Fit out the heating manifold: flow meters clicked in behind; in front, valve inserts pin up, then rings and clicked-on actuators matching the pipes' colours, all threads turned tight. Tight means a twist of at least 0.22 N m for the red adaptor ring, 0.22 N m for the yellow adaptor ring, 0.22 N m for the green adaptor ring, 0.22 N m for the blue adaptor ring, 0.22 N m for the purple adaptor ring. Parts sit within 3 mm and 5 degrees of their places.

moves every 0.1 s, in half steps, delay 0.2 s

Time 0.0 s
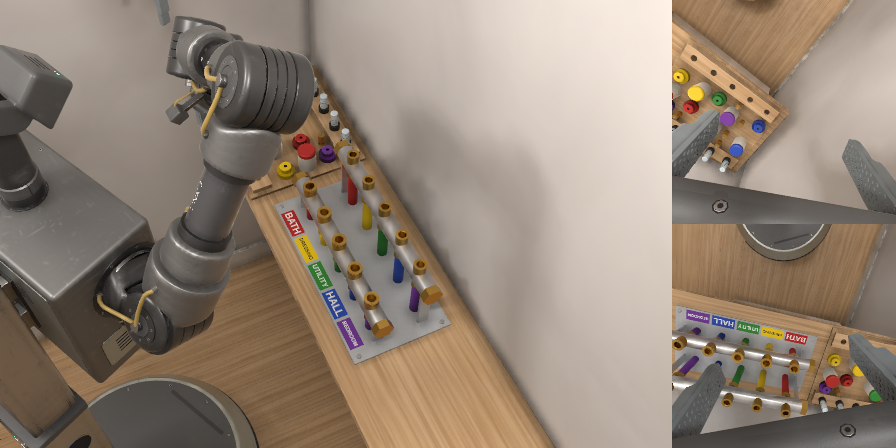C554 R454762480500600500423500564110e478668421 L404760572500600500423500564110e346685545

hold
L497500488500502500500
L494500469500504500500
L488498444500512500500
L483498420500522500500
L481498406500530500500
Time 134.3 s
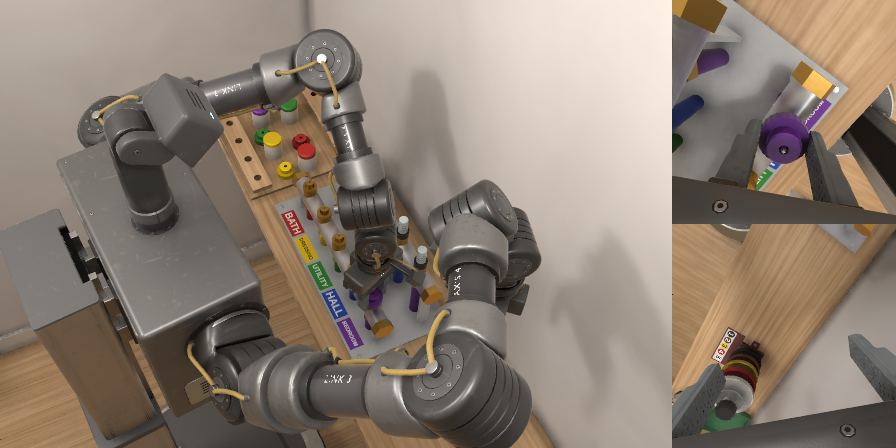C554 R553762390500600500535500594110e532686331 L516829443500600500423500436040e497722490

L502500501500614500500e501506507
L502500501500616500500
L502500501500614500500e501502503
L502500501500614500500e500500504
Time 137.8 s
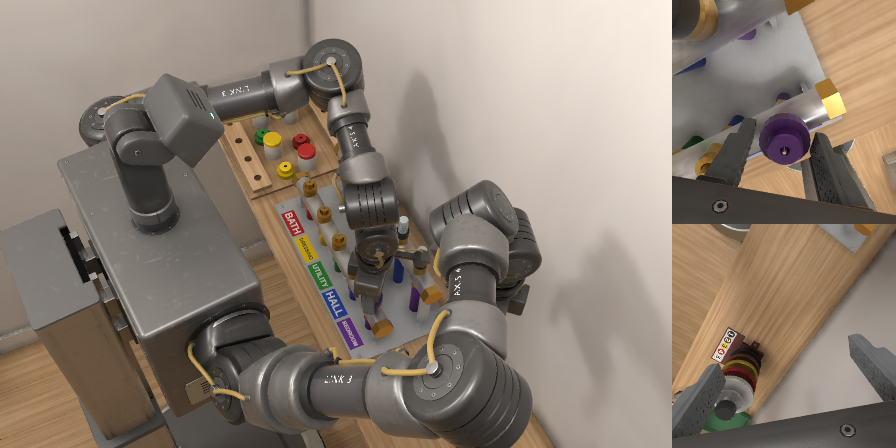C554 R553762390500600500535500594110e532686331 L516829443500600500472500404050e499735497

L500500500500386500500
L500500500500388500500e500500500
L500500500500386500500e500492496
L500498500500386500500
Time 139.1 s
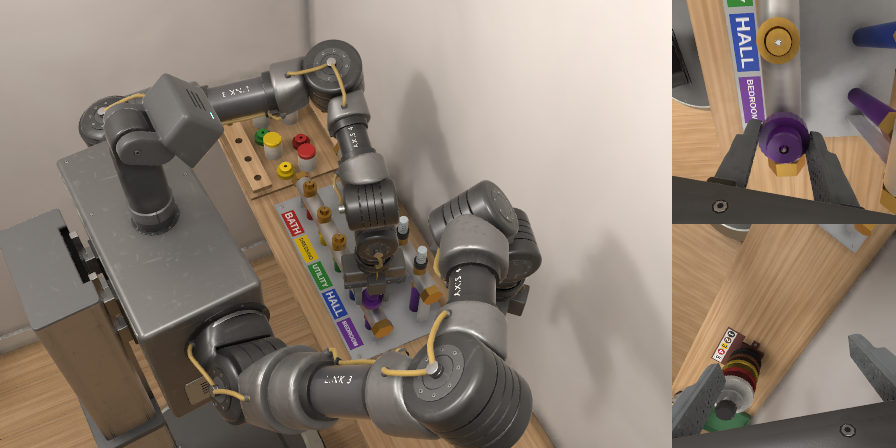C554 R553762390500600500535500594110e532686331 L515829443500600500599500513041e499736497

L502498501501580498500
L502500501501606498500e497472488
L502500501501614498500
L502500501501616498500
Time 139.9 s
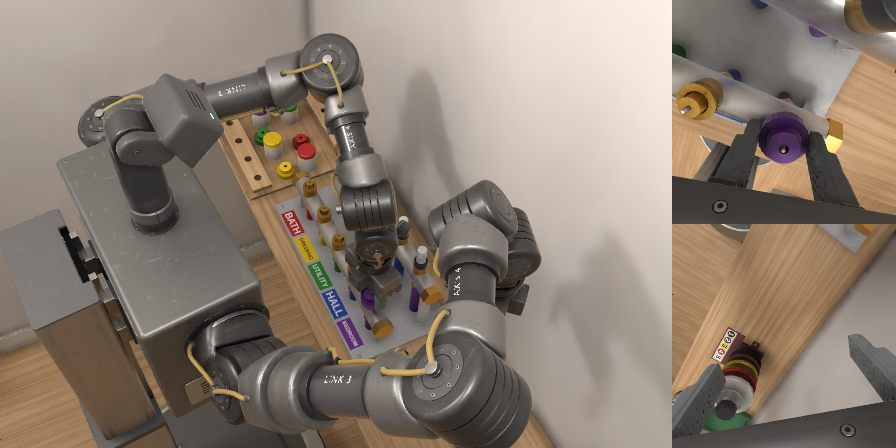C554 R553762390500600500535500594110e532686331 L515829443500600500548500412041e498729494

L502500501498612499500
L502500501498614499500e497488497
L502500501500614500500e499494497
L502500501498614499500e500500500
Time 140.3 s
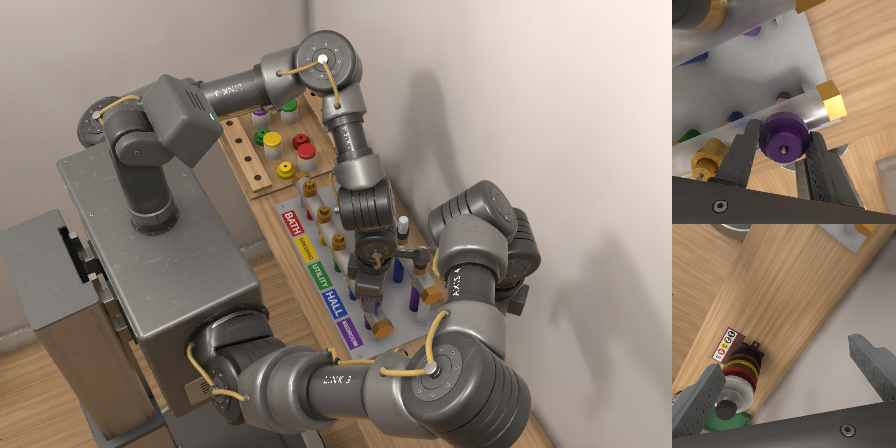C554 R553762390500600500535500594110e532686331 L515829443500600500468500405041e497724490

L502500501498614499500e499498502
L502500501500614500500e499496497
L502500501500614500500e500504504
L502500501500612500500
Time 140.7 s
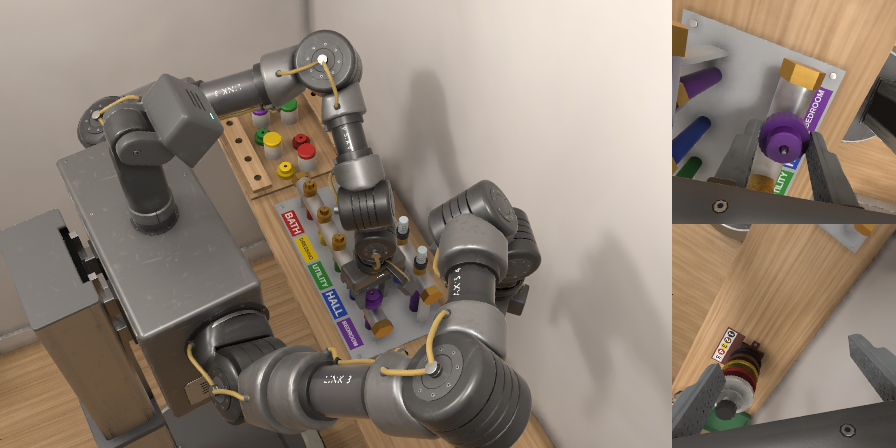C554 R553762390500600500535500594110e532686331 L515829443500600500414500450041e497723490

L502500501500614500500e501504507
L502500501500612500500
L502500501500614500500
L502500501500614500500
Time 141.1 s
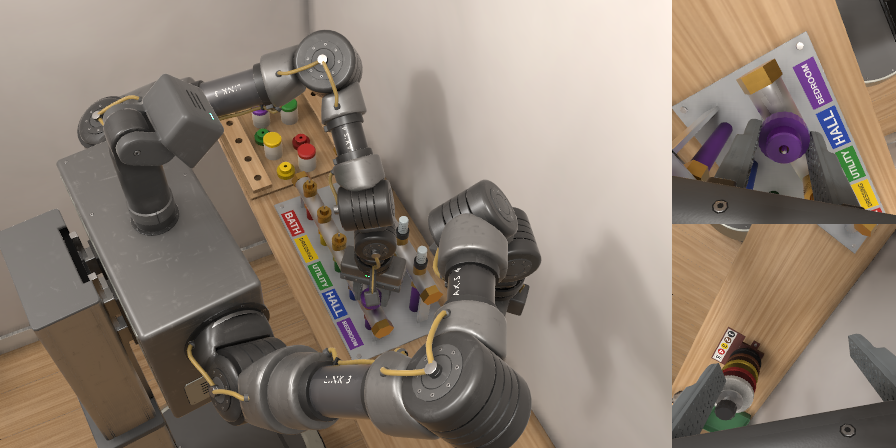C554 R553762390500600500535500594110e532686331 L515829443500600500404500530041e497723490

L502500501500610500500
L502498501500576500500
L502498501500534500500
hold
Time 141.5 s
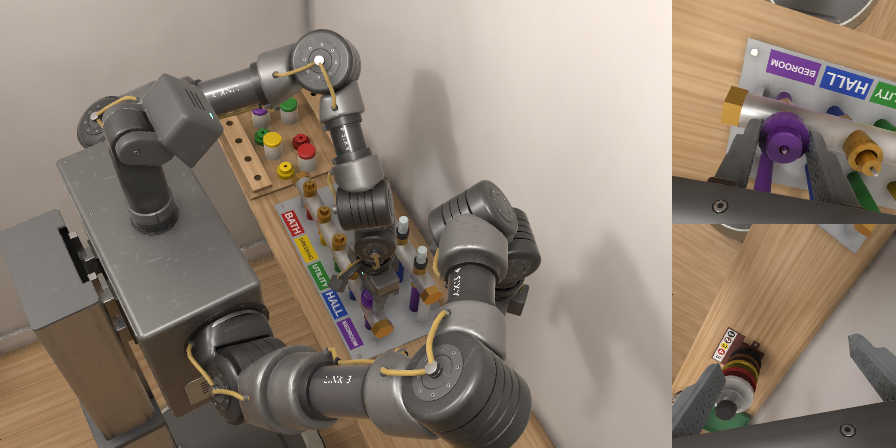C554 R553762390500600500535500594110e532686331 L516829443500600500456500590041e496719487

hold
L502498501500498500510
L502498501500498500509
hold
L500500500
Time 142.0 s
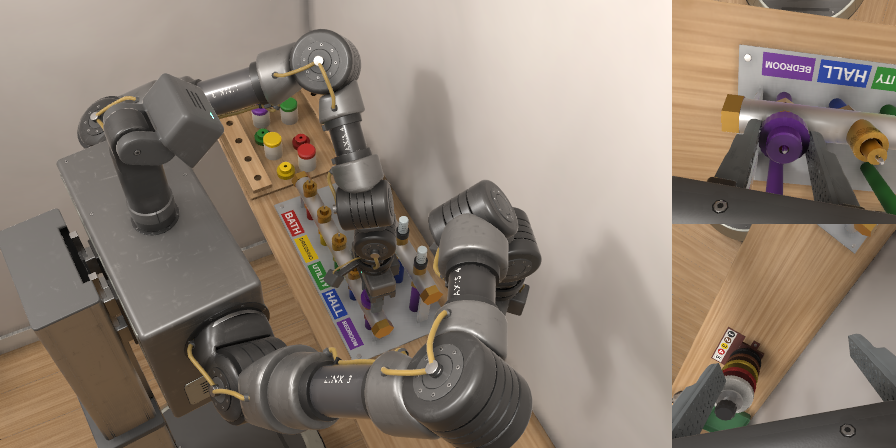C554 R553762390500600500535500594110e532686331 L516829443500600500470500595041e496719487

L498500499500496500500
L498500499500460500500
L500500500500414500500
L500500500500384500500
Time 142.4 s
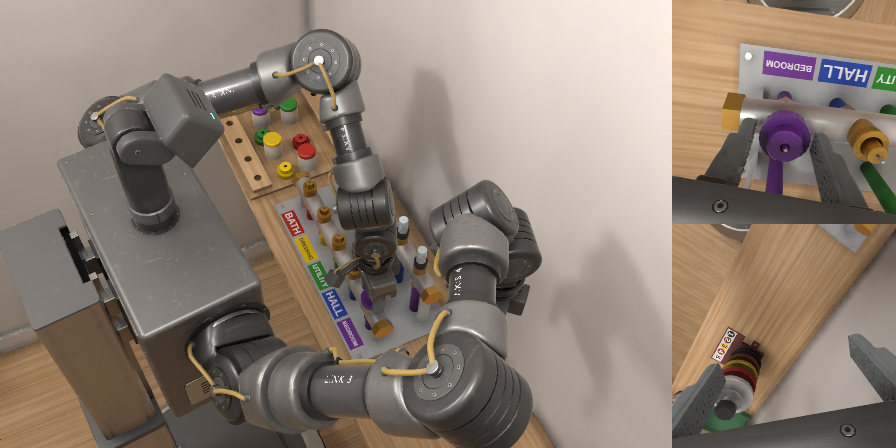C554 R553762390500600500535500594110e532686331 L516829443500600500469500595050e496718487

L499500502500378500500
L500500500500378500500
L500500500500376500500
L500500500500376500500
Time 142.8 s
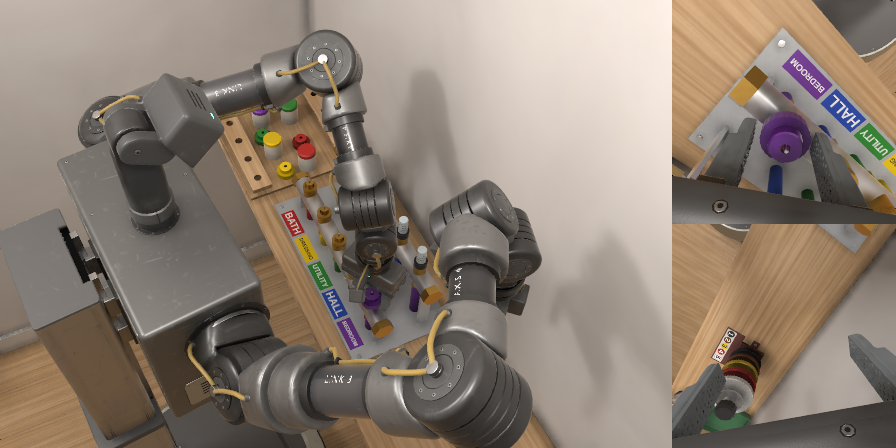C554 R553762390500600500535500594110e532686331 L516829443500600500413500550050e497723490

L499500502500376500500
L500500500500378500500e503522512
L500500500500380500500
L498500499500378500500
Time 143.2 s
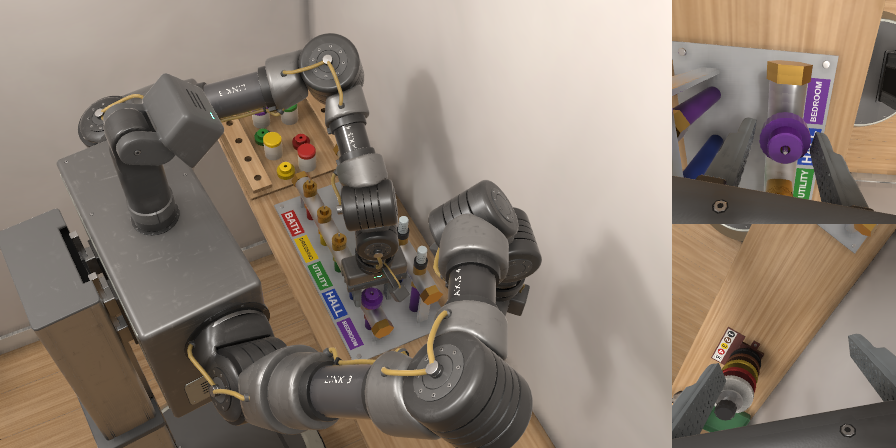C554 R553762390500600500535500594110e532686331 L516829443500600500407500463050e498730494

L498500499500376500500
L499500502500378500500e501516507
L499500502500378500500e500498496
L500500500500378500500
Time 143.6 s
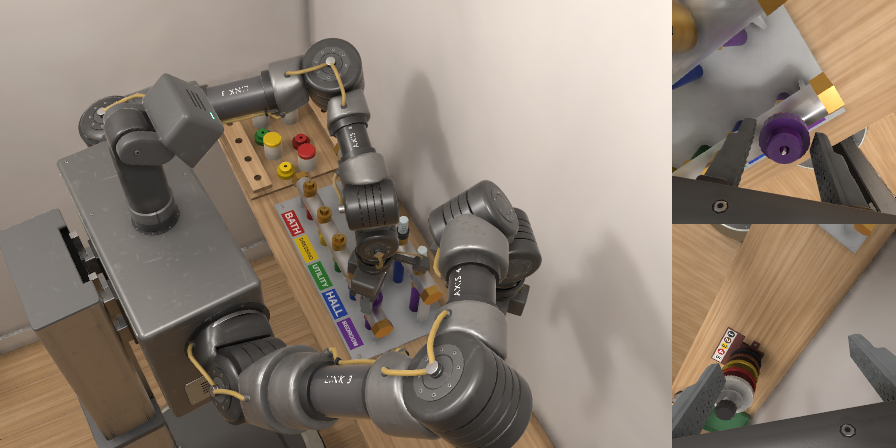C554 R553762390500600500535500594110e532686331 L516829443500600500470500405050e499735497

L498500499500378500500e500500500
L500500500500378500500e500500500
L500498500500380500500e500496496
L500500500500378500500e500494496
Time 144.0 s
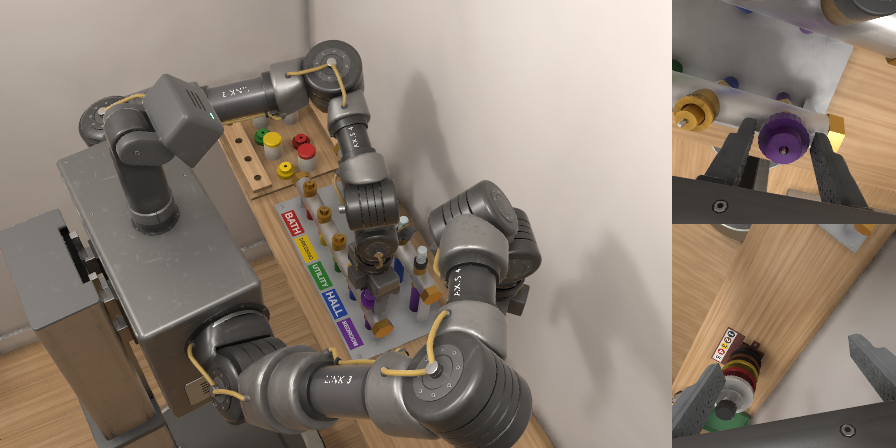C554 R553762390500600500535500594110e532686331 L516829443500600500556500417050e499736497

L500500500500376500500
L500500500500378500500e500498500
L500500500499382502481
L500500500500418500500e500502504
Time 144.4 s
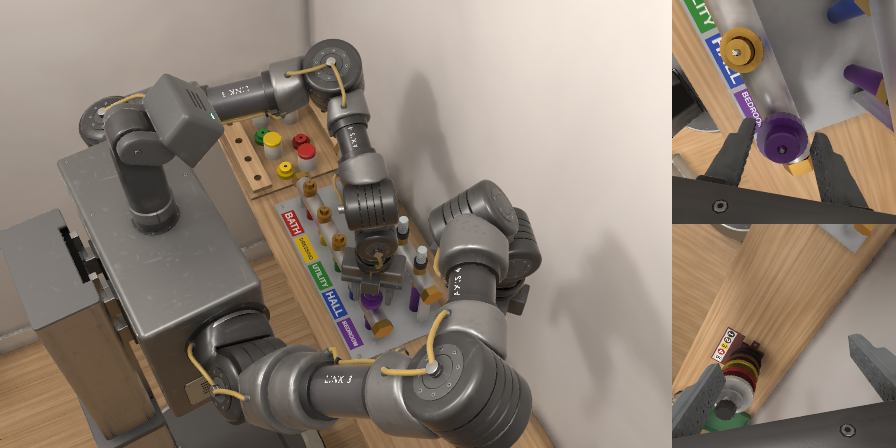C554 R553762390500600500535500594110e532686331 L516829443500600500600500491050e499736497

L498500499500464500500
hold
L502498501500502500500
L502498501500538500500
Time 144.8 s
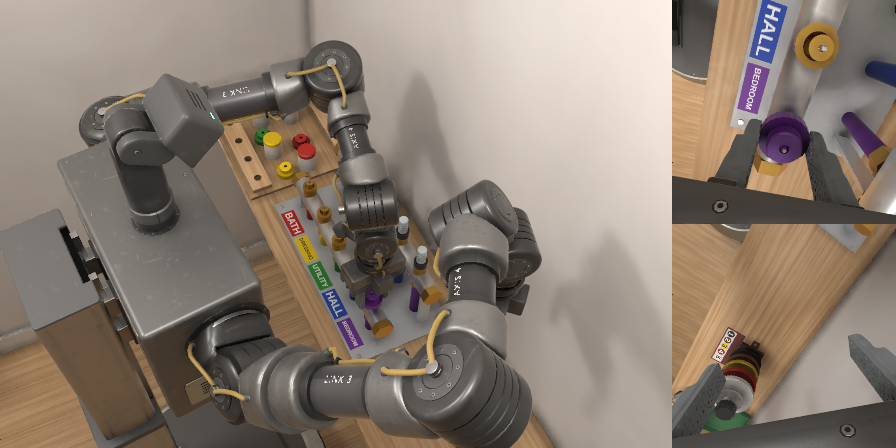C554 R553762390500600500535500594110e532686331 L515829443500600500588500548040e499736497

L502500501500582500500
L502500501500608500500
L502500501500614500500e497470488
L502500501501614498500
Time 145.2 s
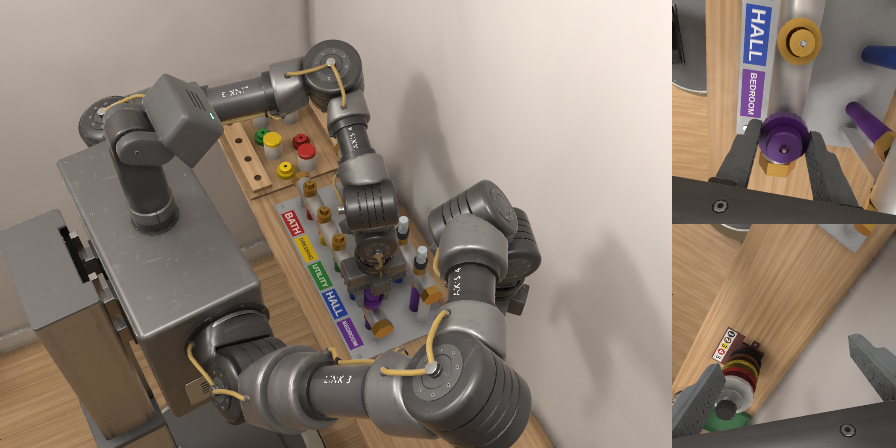C554 R553762390500600500535500594110e532686331 L515829443500600500597500523040e499735496

L502500501501614498500
L502500501501614498500
L502500501501612498500e495470487
L502500501501614498500
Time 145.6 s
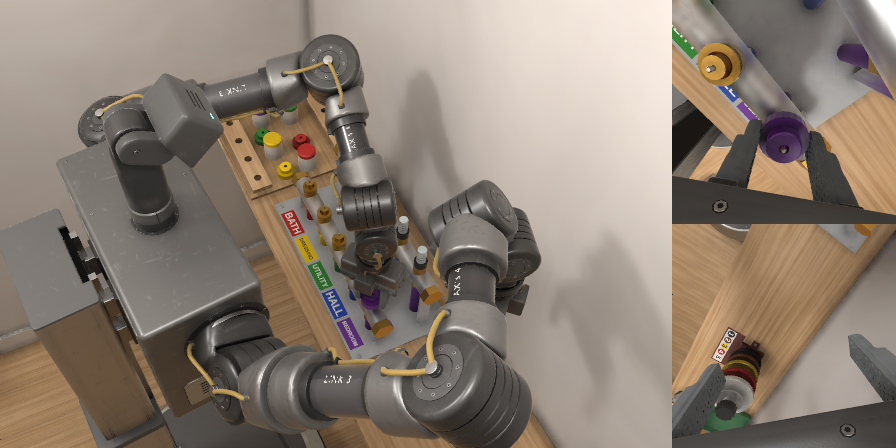C554 R553762390500600500535500594110e532686331 L515829443500600500588500453040e498730494

L502500501501612498500
L502500501500614500500
L502500501500612500500e498492495
L502500501501612498500
